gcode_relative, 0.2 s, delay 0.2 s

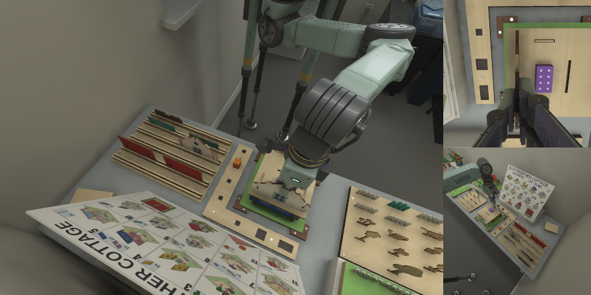R 765 196 162, 0 0 -100, -100 1 0, 3. Base. Camera 1004 153 621, -50 -24 -83, -43 90 -1

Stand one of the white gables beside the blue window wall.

G91 G1 X0.0 Y0.0 Z0.0 A-0.1 B-0.1 C0.0 S20.9
